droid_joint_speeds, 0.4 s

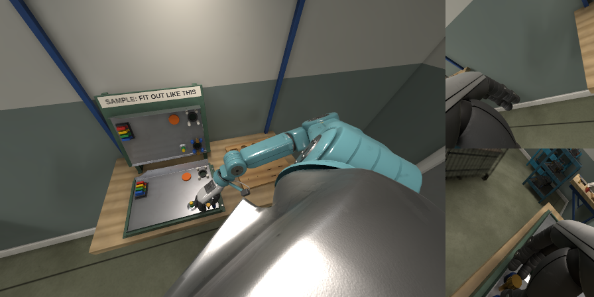R joints 13 69 -53 125 59 -34 -18, 285 -213 56, 2 2 -100, 43 90 3, 24, tips 14 28 124, 23 66 126, 6 66 126. L joints 11 65 -5 144 49 -88 49, 362 302 255, 0 0 -100, -100 0 0, 96, tips 15 12 123, 21 -106 124, 4 -106 125. Torso joints 436. Base. Head -50 46. Camera 84 -62 633, 45 -53 -72, -76 -65 0

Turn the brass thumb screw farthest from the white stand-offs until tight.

[0.66, -0.36, -0.24, -0.55, 1.25, -1.11, -2.29, 0.75, 0.000, 0.000, 0.000, 0.000, 0.000, 0.000, 0.000, 0.000, 0.000, 0.00, 0.00, 0.00, 0.00, 0.00, 0.00, 0.00, 0.00, 0.000, 0.000, 0.000, 0.000, 0.000, 0.000, 0.000, 0.000, 0.000, 0.000, 0.000, 0.000, 0.000, 0.00, 0.00]
